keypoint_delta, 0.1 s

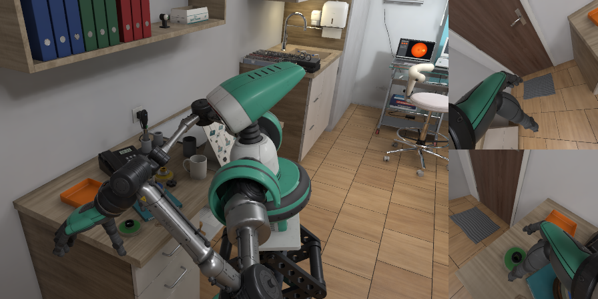R -331 805 1087, -6 94 -35, -99 0 15, 96, tips 15 -12 123, 24 106 124, 6 106 125, -10 40 66, -21 39 60. L -257 541 586, 0 100 0, 99 0 -15, 96, tips 15 12 123, 21 -106 124, 4 -106 125, -13 -107 122, -28 -104 102. Base. Camera 914, 1 46 89, 100 -3 0

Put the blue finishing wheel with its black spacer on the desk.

R502454504501500501501501500t500499500i500500500m500500500l500500500 L500501500 B500500500
